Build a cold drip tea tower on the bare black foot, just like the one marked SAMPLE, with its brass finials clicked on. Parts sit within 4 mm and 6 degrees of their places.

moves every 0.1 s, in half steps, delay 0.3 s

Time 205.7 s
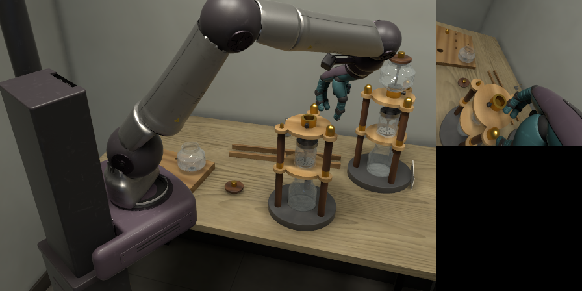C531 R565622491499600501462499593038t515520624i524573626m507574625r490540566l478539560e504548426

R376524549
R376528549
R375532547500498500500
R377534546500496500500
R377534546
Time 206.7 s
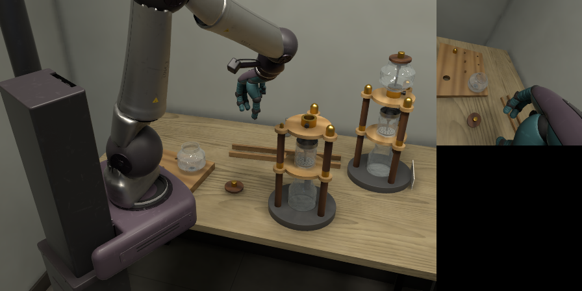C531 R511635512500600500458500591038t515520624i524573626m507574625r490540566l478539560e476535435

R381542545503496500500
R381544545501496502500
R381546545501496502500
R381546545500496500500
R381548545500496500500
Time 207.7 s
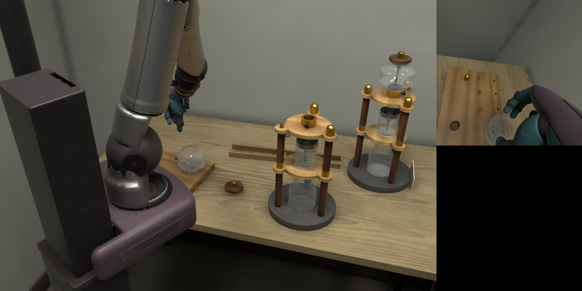C531 R462654532500600500453500588038t515520624i524573626m507574625r490540566l478539560e483537450

R387558542
R387562542
R390566540503498500500
R394572539503496500500e480568629
R405578535e485582625
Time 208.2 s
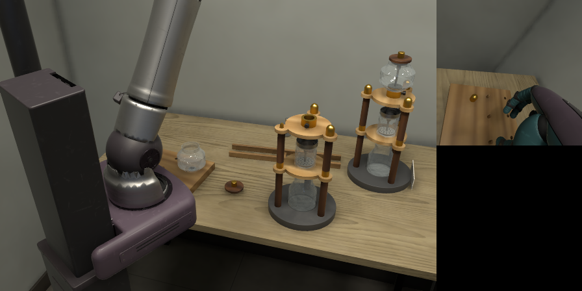C531 R437666542500600499451500587038t515520624i524573626m507574625r490540566l478539560e483544476

R416584531e487592618
R443580519e497588596
R468568508e509576570
R488542502e512550539
Re510526518
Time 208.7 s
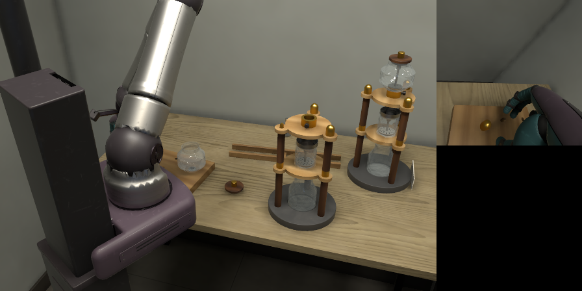C531 R417684550500600500449500586038t515520624i524573626m507574625r490540566l478539560e480560503

hold
hold
hold
hold
R502500496
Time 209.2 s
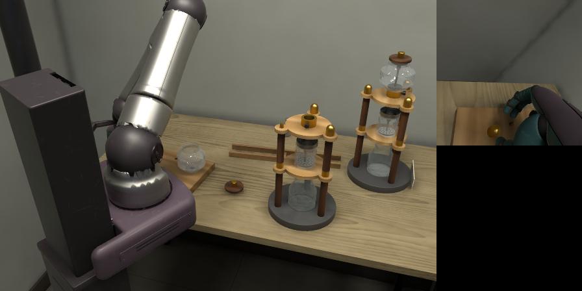C531 R416689550500600501449499586038t515520624i524573626m507574625r490540566l478539560e481567507

hold
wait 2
R500518497
R500540497
R500554497
R500552497
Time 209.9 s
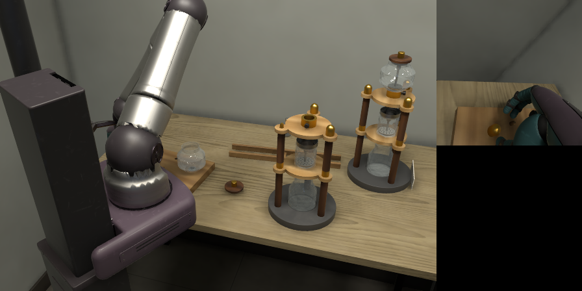C531 R416690550500600501449499586038t515520624i524573626m507574625r490540566l478539560e482568508

R500534497
hold
hold
Rt500505500i500495500m500495500
hold
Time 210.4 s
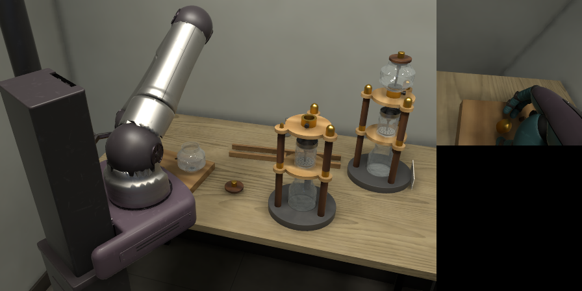C531 R416699550500600500450500586038t515520624i524573626m507574625r490540566l478539560e485577514

Ri500494500m500495500
Rt500503500i500494500m500495500
Rt500503500i500494500m500495500
Rt500503500i500494500m500495500
Rt500504500i500494500m500495500
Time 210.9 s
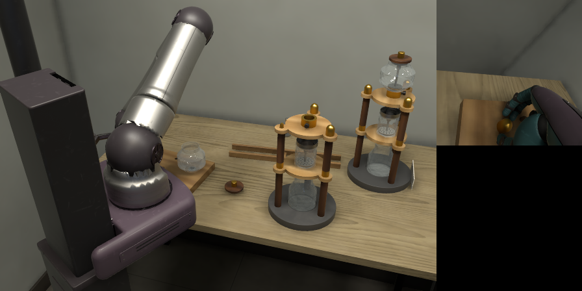C531 R416699550500600501450499586025t515526624i524565626m506566625r490540566l478539560e485578514

Rt500504500i500494500m500495500
Rt500504500i500495500m500495500
Rt500501499i499498499m500499499
Rt500507498i499496498m500498498r500500499l501500499
Rt501512497i499494498m499496498r500500497l501500497
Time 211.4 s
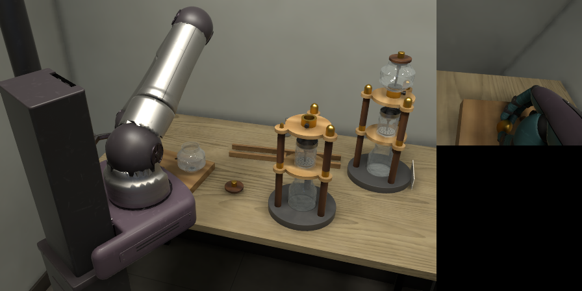C531 R416699550500600501449499586016t515528625i524559626m507560626r490540566l478539560e485577514

R500496497t501514497i499494498m499495498
R500484497i498493498m500494498r500500497l501500497
R500470497r500500497l501501497
R499460498e489460478
R499458498i499492497r500500497l500500498e488458476
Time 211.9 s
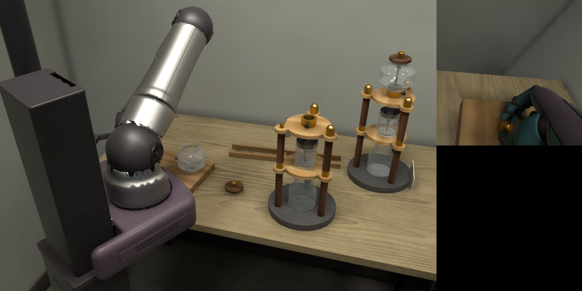C531 R416699550500600500450500586014t515530624i524559626m506560625r490540563l479539556e485577513

R499468498l500500498e490470482
Rr500501497l500500498e492482491
hold
hold
R514478491t501513496r500501499l500501499
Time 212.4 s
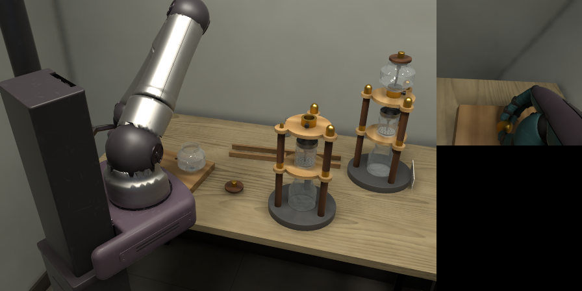C531 R416692550500600501449499586014t515530624i524558625m507560625r490540559l479540553e483570509

R531458484
R558436475500498500500
R578428469r499501499l500501499
R593424461
R598426458
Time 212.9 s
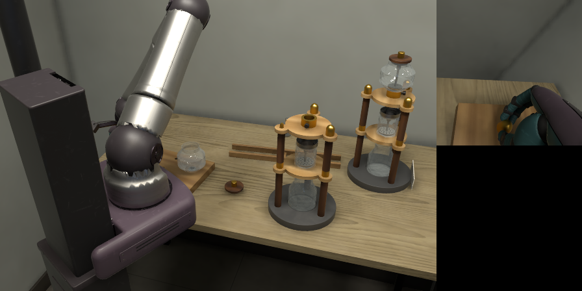C531 R420686548500600501449499586014t515530624i524558625m507560625r490542557l479541551e484563503

R602430457
R602434457499498498500
R603436455
R605436454500496500500
R606436456e506466373
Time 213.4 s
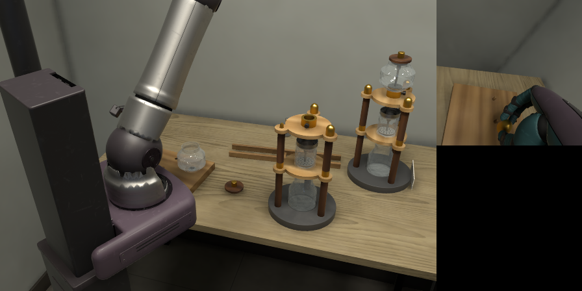C531 R442671540500600501449499586014t515530624i524558625m507560625r490542556l478541551e492548477

R608438454e491470380
R606438456498498501500e474472391
R606440456
R608440454499498498500
R609440456499498498500
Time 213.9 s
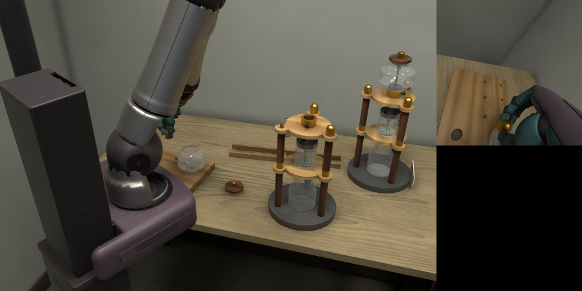C531 R464657531500600501447499585014t515530624i524558625m507560625r490542556l478541551e493540450

R608442454
R609442456500498500500
R609444456
R609444456500498500500
R611446455498498501500
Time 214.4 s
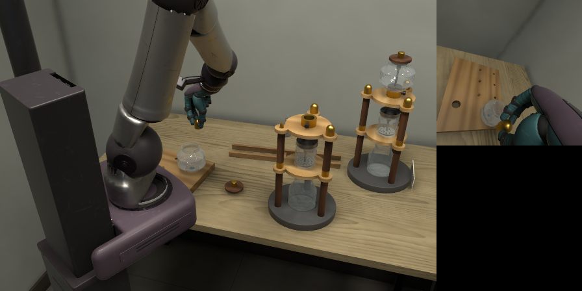C531 R488644521500600501446499584014t515530624i524558625m507560625r490542556l478541551e484537435

R611446455498498501500
R611448455
R611450455499498498500
R612452453
R611456455500498500500
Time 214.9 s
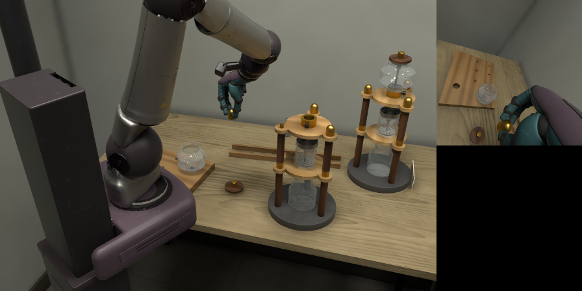C531 R512632512499600501444499583014t515530624i524558625m507560625r490542556l478541551e485538428

R602464457
R587478464
R558498475
R533516486
R510530494
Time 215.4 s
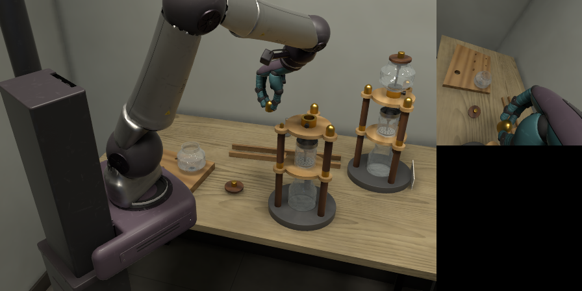C531 R535624502499600501444499583014t515530624i524558625m507560625r490542556l478541551e494543424

R503534497t502513497i498493498r500501499
R499526498
hold
hold
hold
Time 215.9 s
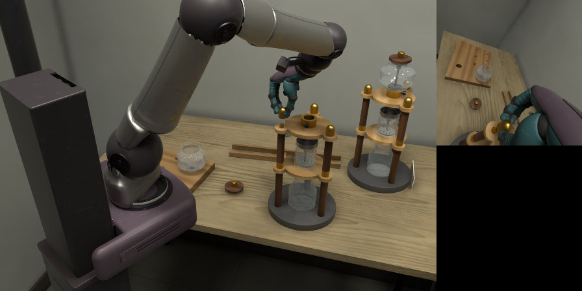C531 R539629501499600501444499583014t516530624i524559626m507560625r490543556l478541551e499546423

hold
hold
R497498500
R496498501
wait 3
R497506497499500498500
R497514497
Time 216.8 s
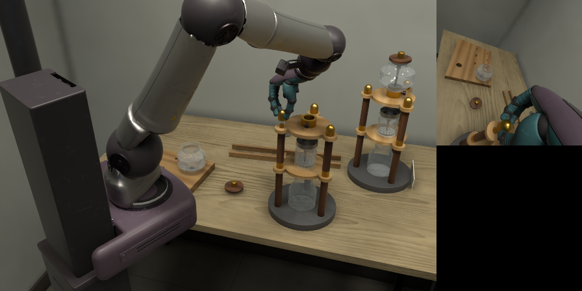C531 R539630501499600501444499583014t516530624i524559626m507560625r490543556l478541551e499546424

R497518497497500497500
R497520497
R497520497
R497518497
R499512498
hold
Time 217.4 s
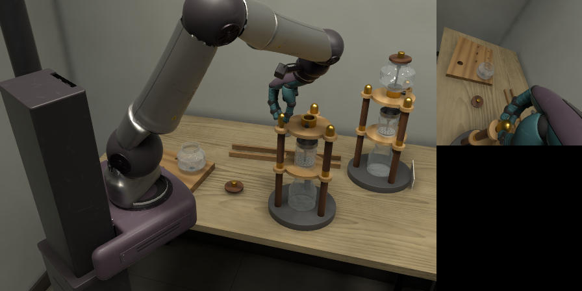C531 R539633501501600499444501583014t516530624i524559626m507560625r490543556l478541551e500546424

R497500500
hold
hold
Rt500507498i499496499m500497499
Rt500501500i500501500m500500501
Rt500498500i500502500m500502500
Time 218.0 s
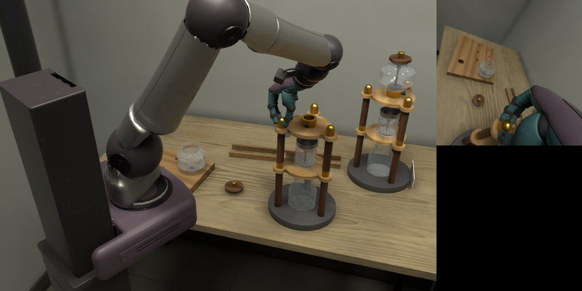C531 R539635501501600499444501583015t516530624i524559626m507560625r490543556l478541551e501547424

Rt500496500i500504500m500504500
Rt500495499i500509499m500506499r500499502l500499501
Rt500496500i500507500r501497503l501498505
Rt500501500i500504500r500498506l500499504
Rr500499504l500499503
R499494498i500499500l501499504
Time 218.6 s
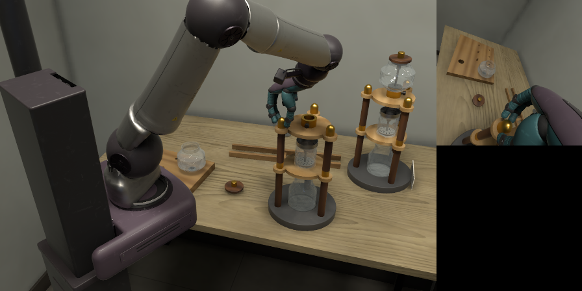C531 R539635501501600499444501583028t515524624i524568626m507567625r490541558l478540553e501547424

R500486497r500500502l501499504
R500482497t499505500i500493500m500496501r500500505l501500504
hold
Rt500505500i500493499m500495500
Rt500504500i500494500m500494500
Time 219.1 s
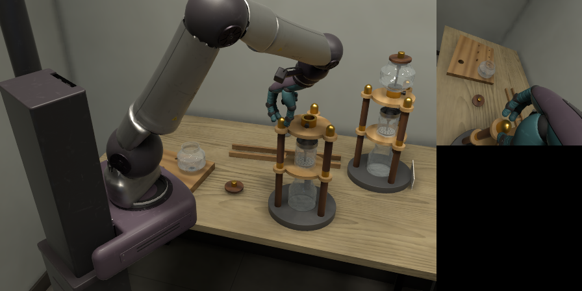C531 R539633500501600499444501583020t515529624i524564626m507565626r490540565l479539559e500546424

R499498498t500504500i500495500m500494500
Rt500501500i500499500m500497500
Rt501507498i499497498m499498498r500500499l500500499
Rt501514495i498494497m499495496r500500497l500500497
Rm499495497
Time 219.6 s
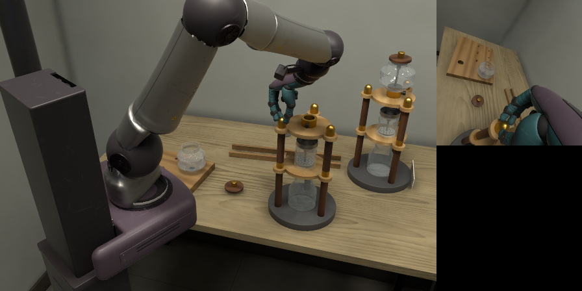C531 R539633501501600499444501583012t515531625i524558626m507560626r490540566l479539560e500546424

Rt501512496i499494498r500500497l501500497
R497502500m500494498r500500497l501501497
R497508500
R499516498r500500497l500500498
R499522498t501513496i498493498m500493497l500500498
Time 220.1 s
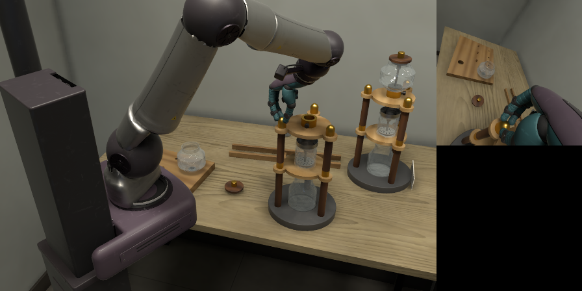C531 R539633500501600499444501583010t515534624i524558625m506560625r490540562l479539556e500546424

R497524497t502515496i498492498m500492497r500501497l500500498
Rt502517494i498492497l500501498
Rr500501498
R500520497r500501498l500501499
Rt502517495l500501499
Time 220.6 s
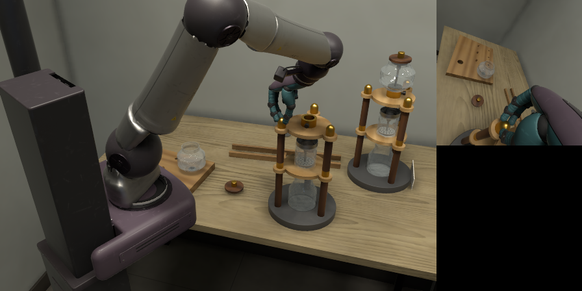C531 R539634501501600500444501583010t515533624i524557625m506560625r490541557l479541552e500546424

hold
R500514497t502516495i499493498r499502499
R500506497t502515496m500493497
R499498498t502514496i499494498
R499488498t502513496m500494497
R499486498
hold
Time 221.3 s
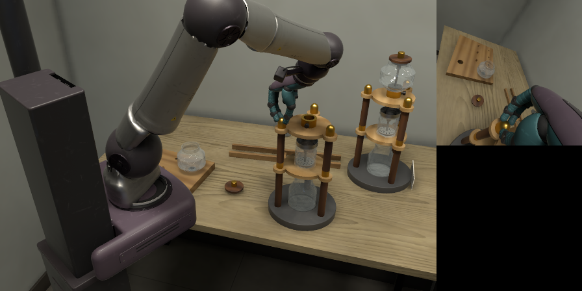C531 R539634500501600500444501583010t515533624i524557625m506560625r490543556l478542551e500546424

R497492497t500505499i499498500m499496499
Rr500499501l500500501
Rm500499500r500499502
Rt500499501l501499501
Rr500501500l501500500
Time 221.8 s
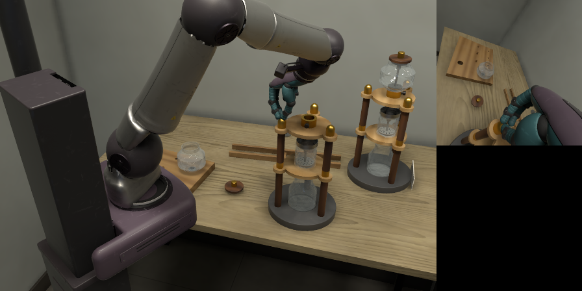C531 R539632500501600499444501583000t515540622i523554624m506557624r490543556l478542551e499546424

Rt500500499m499500500r500501499l500500499
Rt500498500i500502500m500502500
Rt500496500i500505500m500505500r500500499
Rt500488501i500513500m500511500r500499501l500500501
Rt500488502i501512501m500509501r500498504l501498503
Rt500491501i501509501m500506501r500499504l501498505
Rt500495501r500499503l501499503
Rm500501500r500498504
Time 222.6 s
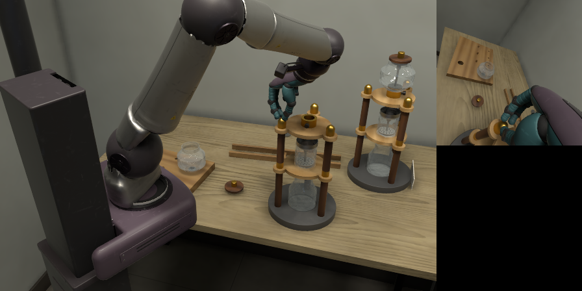C531 R539632500501600499444501583017t515532623i523563625m506565624r490542557l478541552e499546424

Rr500498504l500500502
R497486500
R497460500r500500502
R493442504t500489500i500511500m500511500l501500502
R484440508502498499500t500477500i500523500m500523500r500501501
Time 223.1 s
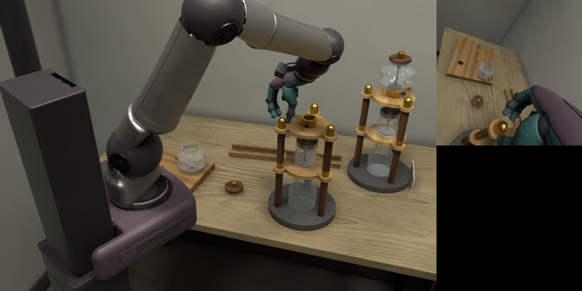C531 R539631500501600499444501583029t515525625i524569625m506569625r490539564l478539557e499546424

R462458524t500478500i500522500m500522500r500501501
R435482544500494500500l500500501
R414506562498492501500
R398526572501490502500
R395538574501490502500
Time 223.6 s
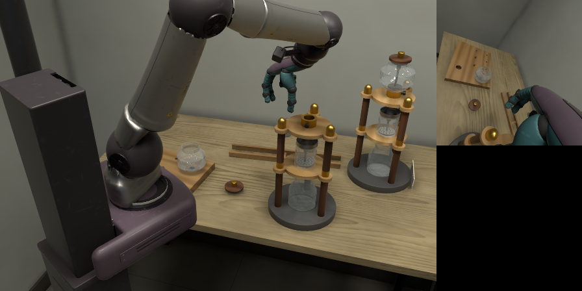C531 R536622503501600500443501582073t515503625i524591626m506591625r490540566l479539559e492542426

R394546573501488502500
R397550573500488500500
R398556572502486499500
R400560571502486499500
R403564568503486500500
